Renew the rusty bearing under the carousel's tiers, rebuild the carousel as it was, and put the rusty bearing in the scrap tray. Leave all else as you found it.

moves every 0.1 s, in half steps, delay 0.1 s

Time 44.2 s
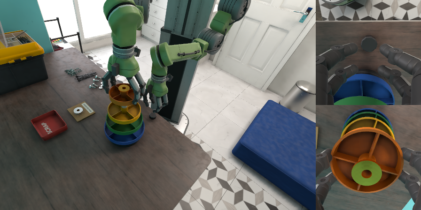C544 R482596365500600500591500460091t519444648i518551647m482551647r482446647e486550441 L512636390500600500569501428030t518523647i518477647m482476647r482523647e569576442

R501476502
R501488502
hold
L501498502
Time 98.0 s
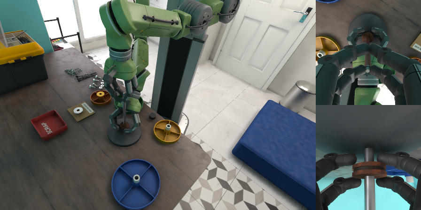C544 R480649361480571432596500472020t519480631i518517631m482516631r482484630e489581477 L480600362500600500405500531000t518507646i518494646m482489646r482509646e537545413

Rt500498499i500494497m500494497r500506498
Rt500507494i500479488m500479488r500521489
Rt500502500i500500501m500500501r500500501
Rt500507497i500489494m500493497r500507496
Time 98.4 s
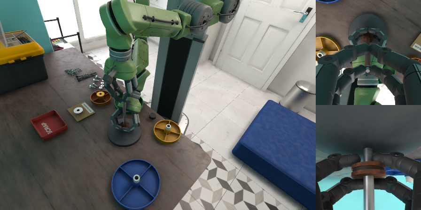C544 R480649360480570432596500472008t519486628i518511629m482506626r482493627e489581477 L480600362500600500405500531000t518507646i518494646m482490646r482510646e537545413

Rt500499503i500504502m500508504r500492504
Rt500499503i500504502
Rt500498503i500505502
hold
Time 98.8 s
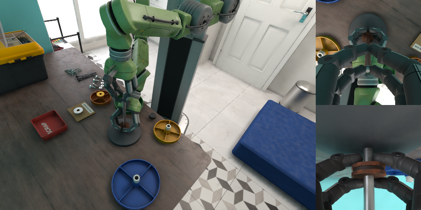C544 R480649361480571432596500472013t519485631i518515631m482513630r482487630e489581477 L480600362500600500405500531000t518507646i518494646m482490646r482510646e537545413

Ri500501500
Rt500500499i500499499
Li500503499
hold
R503494503500502500500i500499500 L502508504
R503490503 Li500503498
R502486504500504500500
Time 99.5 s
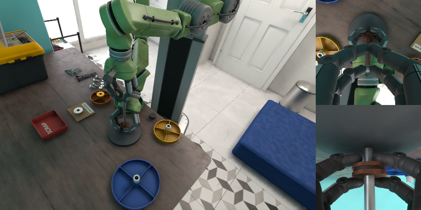C544 R480649361479571432596500471014t519485630i518515631m482514630r482486631e489581477 L480600362500600500405500531000t518507646i518494646m482489646r482509646e537545413

R501480502
R503476501t500501500
R502472499i500497498
R502466499t500502498i500497497
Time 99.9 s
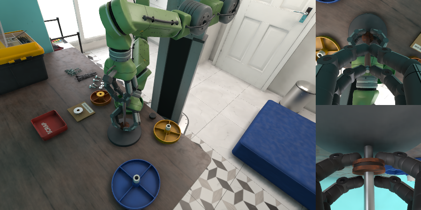C544 R480648362478571433595501469017t519484633i518517633m482514630r482486631e489582478 L480600362500600500405500531000t518507646i518494646m482489646r482509646e537545413

R503462497i500496496
R503464497t499503497
R503464497t499503496i500495495
R501464497i500495495
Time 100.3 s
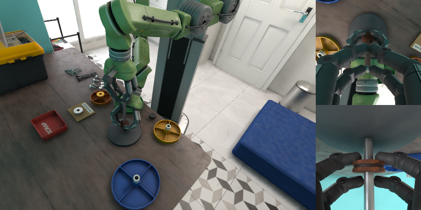C544 R480644362478570433595500469016t518484633i518517633m482514630r482486631e489581479 L480600362500600500405500531000t518507646i518494646m482489646r482509646e537545413

R502464499t500503496i500495495
R502466499t500503496i500495495
R502470499i500494494
R502476499t500504496
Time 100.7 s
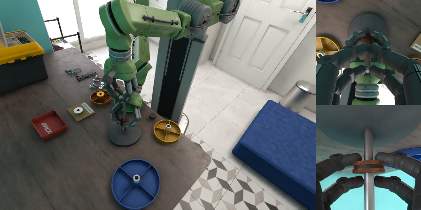C544 R480641361478570432595500469016t518484631i518516631m482514630r482486631e489581480 L480600361500600500405500531000t518507646i518494646m482489646r482509646e537545413

Li500504499
Rt500504496i500494495
hold
Rt500504496
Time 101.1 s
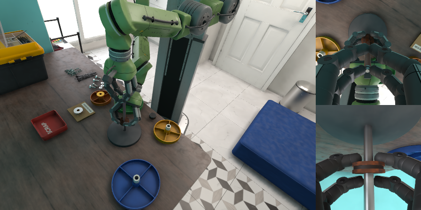C544 R480640361478570432595500469015t518485631i518516631m482514630r482486631e489581480 L480600361500600500405500531000t518507646i518494646m482489646r482509646e537545413

hold
Rt500505496i500493495
R503484503
R502478505
R502470505
R502464504
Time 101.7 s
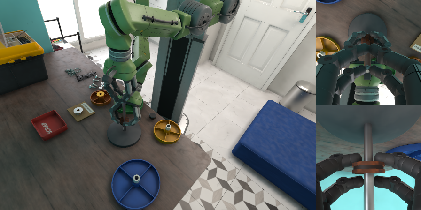C544 R480638361478570432595500469014t518485631i518515631m482514630r482486631e489581480 L480600361500600500405500531000t518507646i518494646m482489646r482509646e537545413

R504462505i500493495
R504460505t500505496
R502458504500500500500t500506496 L505510506
R502458504498500501500i500492495
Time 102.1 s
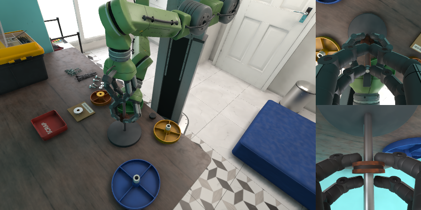C544 R480633361478569432595500469014t518485631i518515631m482514630r482486631e489581481 L480600361500600500405500531000t518507646i518494646m482489646r482509646e537545413

R502458505496500502500
R502460505496500500500
R502460504496500500500
R502458505496500502500
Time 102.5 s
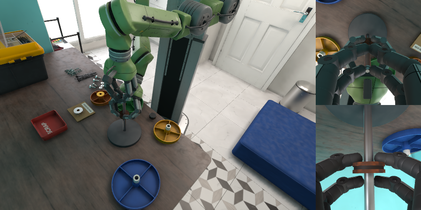C544 R480627361477566429595500470014t518485631i518516631m482514630r482486631e489581483 L480600361500600500405500531000t518507646i518494646m482489646r482509646e537545413

R504458505496500502500i500491494
R504460505496500502500
R502460505496500502500
R502460505496500500500
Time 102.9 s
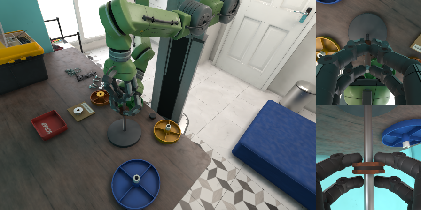C544 R480622361476563426595501470014t518485631i518515631m482514630r482486631e488580485 L480600361500600500405500531000t518507646i518494646m482489646r482509646e537545413

R502460505496500500500
R502458505496500502500
R502458505496502502500
R502460505
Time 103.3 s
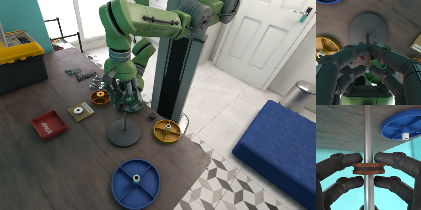C544 R480616361475559423595500469014t518485631i518515631m482514630r482486631e488580486 L480600361500600500405500531000t518507646i518494646m482489646r482509646e537545413

R502460505498500501500t500505495
R502460505i500491493
R502460505
R502464505499500498500
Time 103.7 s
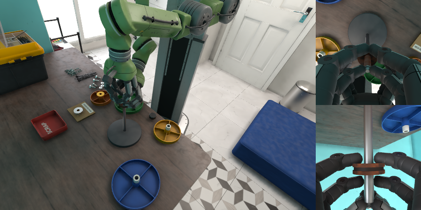C544 R480611361475558422595500469013t519485630i518515630m482514630r482486631e488580487 L480600361500600500405500531000t518507646i518494646m482489646r482509646e537545413

R502470505i500491494
R502476505500500500500i500491494
Rt500506496
hold
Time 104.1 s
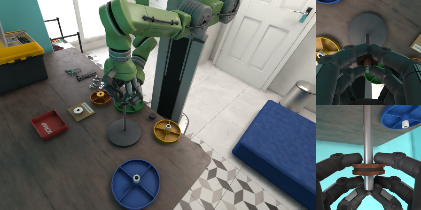C544 R480608361475557422595500469013t519486630i518515630m482514630r482486631e488580487 L480600361500600500405500531000t518507646i518494646m482489646r482509646e537545413

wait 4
Li500503498
hold
R502490505t499505496
R502496504 Li500503499
R502500504 L504504509t500502500i500499500m500502500r500500499
R502502504i500492495 L502500510t500510501i500491501m500495501r500507501
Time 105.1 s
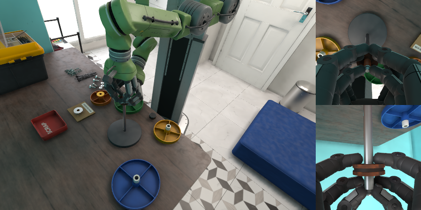C544 R480609361475556421595500469011t518486630i518514629m482514630r482486631e488580487 L480600361500600500405500531000t518507645i518494646m482489646r482509646e538545413

R500502504 L501496506t500516501i500484501m500490501r500513501
Rt500504498i500493497 L499494503t500515501i500484501m500489500r500512501
Rt500503499i500494498 L502488504t500512500m500492500
Rt500502499 L502480504500498500500t500503500i500493500r500505500
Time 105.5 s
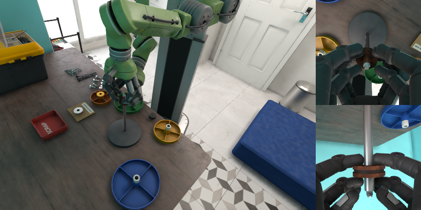C544 R480609360475556421595500469009t518488629i518513629m482514630r482485631e488580487 L480599362500600500405500531028t519523646i518479647m482480646r482519646e538545413

Ri500494498 L503464501i500498499r500505500
Rt500501499i500495498 L506450499498496501500t500501500i500498499m500496500r500506500
L516454491496490502500t500502500i500497500m500496500
Ri500496499 L527468481495480504500
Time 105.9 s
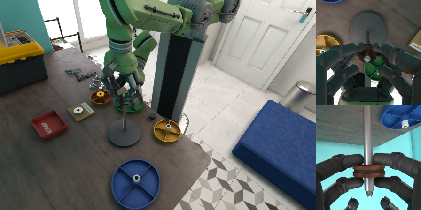C544 R480609361475557421595499469009t518487629i518513629m482514630r482485631e488580487 L481591361499600499404499528034t519525646i518475646m482476647r482525646e538541413

Rt501501500 L543480468493468508500
L558486459489456509500
R500502504506500499500t501500500i500497499 L567494454489444514500
R500502504510500498500 L573500456487432519500
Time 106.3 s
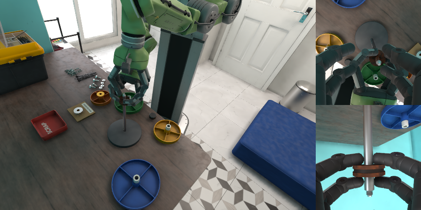C544 R480609361475557422595500469010t519487630i518513630m482514630r482485631e488580486 L491587353494599492400494501038t519527646i518473646m482473647r482527646e546546414

R499504503515500495500i500497499 L569512469486426524500
R498504501524500494500 L559522485487426525500
R499504503521500493500t500499500i500498500 L548534500489426529500
R499504503515500495500 L538544511491424533500
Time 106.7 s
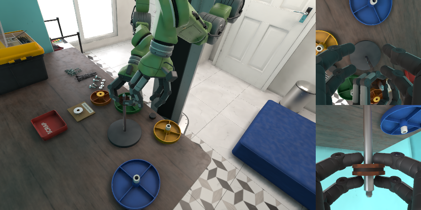C544 R480610360477566429595500469010t519487630i518513630m482514630r482485631e489578481 L504590347484596476417474451038t519527646i518473646m482473647r482527646e558560422

R499502503510500498500i500499500 L524554524492426536500
L513560534494428540500
R498502505504500498500t499500500 L503570545497428543500
Ri500500499 L494576551498430545500
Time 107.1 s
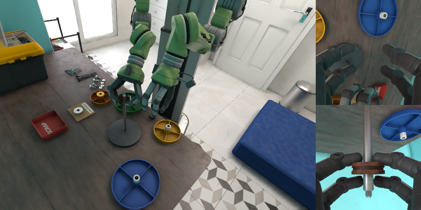C544 R480610360478570432595500470011t519486630i518513631m482514630r482485631e489578479 L509603352475588460464453419038t519527646i518473646m482473647r482527646e569573438

L480582553499434547500
L470586555500438548500
L461584555502442554500
L456580553504442557500
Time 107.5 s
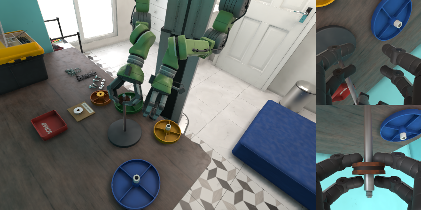C544 R480610360478570432595500470012t518486630i518514630m482514630r482485631e489578479 L504621363469578447522451416038t519527646i518473646m482473647r482527646e579579451

Ri500500499 L452570545505446559500
L452560539506450561500
Rt500500501 L456552535506454557500
L460544529505460550500
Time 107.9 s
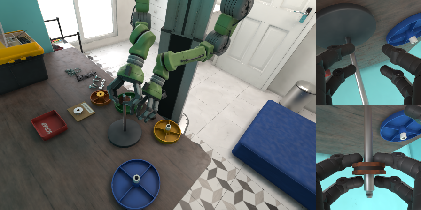C544 R480610360478570432595500470013t518486631i518514630m482514630r482485631e489578479 L494635372461565435570475433038t519527646i518473646m482473647r482527646e583582453

L464534512505470541500
L467528495505478531500
Rt500500499i500499500 L470522478503486516500
L471516465501494508500
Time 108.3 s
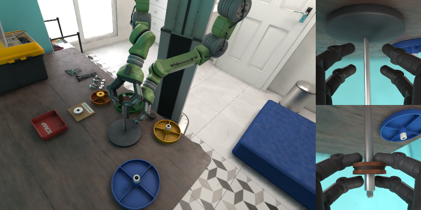C544 R480610360478570432595500470013t518485632i518515630m482514630r482485631e489578479 L486643372459556428586498449038t519527646i518473646m482473647r482527646e577583449

L476512462
Rt500501499 L482512471
L493514484
Rt500501499 L498516495
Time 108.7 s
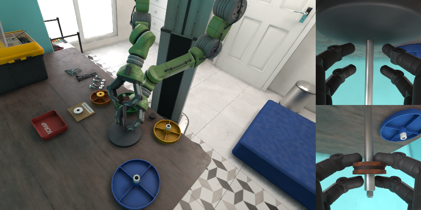C544 R480610360478570432595500470014t518485631i518515631m482514630r482485631e489578479 L481646365459556428587500450038t519527646i518473646m482473647r482527646e570583445

L501516502
L504522505
R502500504 L506524504
R501494502t500502498 Lt501500500
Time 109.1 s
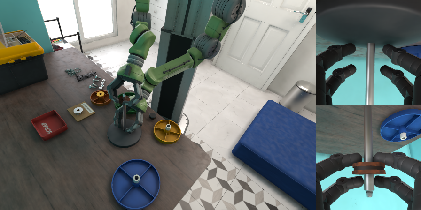C544 R480610361478570432595500470014t518485631i518515631m482514630r482485631e489578479 L480647365458555428587501450038t518528646i518474646m482473647r482527646e569583445

R498490501i500499499 Lt501494499i500507499m500509498r500491498
R498484501 Lt501487497i500517496m500519495r500482495
R501480502i500498498 Lt501480494i500526491m500526490r500474490
R501474502 Lt501481494i500524492m500517493r500483493
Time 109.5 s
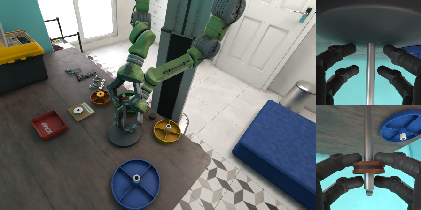C544 R480609361479571433595500470015t518485631i518516632m482514630r482485631e489578479 L480647365458555428587501450034t518525646i518476645m482486643r482515643e569583445

R501470502 Lt501493498i500515496m500501500r500499500
R501464502t500502497i500496496 Lt501496500i500507499m500497503r500502503
R503462501 Lt501500502i500499503m500495504r500505504
R501466502t500503496i500496495 Lt501501502i500497503m500495503r500505503
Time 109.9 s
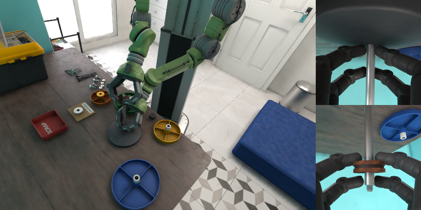C544 R480607361478571433595500470016t519484632i518516632m482514630r482485631e489578479 L480647364458555428587501450010t517515643i518489641m482492642r482509642e569583445

R501470502i500495495 Lt501501502i500496503m500496502r500504502
Lt501502502m500497502r500503502
R503484501i500495495 Li500495503m500497501r500503501
R503492501t500504496 Lt501503502i500494503r500503501
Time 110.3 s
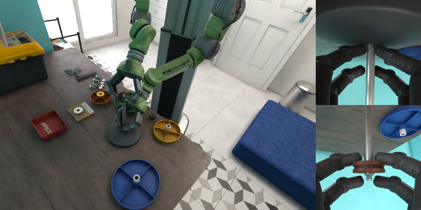C544 R480605361478570432595500470015t519484631i518515632m482514630r482485631e489577479 L480647365458555428587501450010t517515644i518490642m482487645r482514645e569583445

R501496502 Lm500498501
R500500500t500503496i500497496m500501500r500499500 Lm500498501
Rt500496497i500503496m500507500r500493500 Lt501504502r500501501
R503500501t500493498i500507497m500508500r500492500 Li500493504
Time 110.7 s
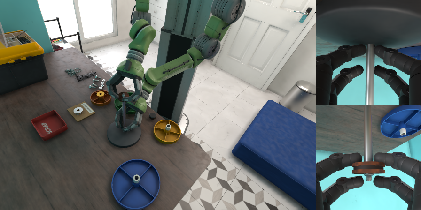C544 R480606361478570432595500470014t519485629i518515629m482515630r482485631e489577479 L480647365458555428587500450009t517515644i518489643m482485646r482516646e569583445

Rt500492499i500508498m500507500 Lr500501500
Rt500494499i500507499 Lm500499500
Ri500504499
Rt499498500i500501500 Li500493503
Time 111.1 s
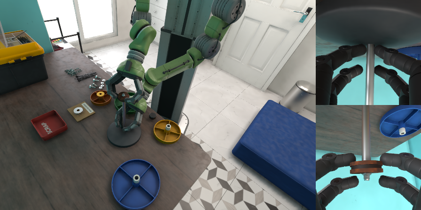C544 R480605360478569431595500470033t519475629i518524628m482523630r482478631e489577478 L480647365458555428586501450009t517515645i518489643m482484646r482517646e569583445

Rt499500500
Rt499502500i500500501
Rt500504500m500497499r500504499
Rt500508499i500494499m500491497r500509496
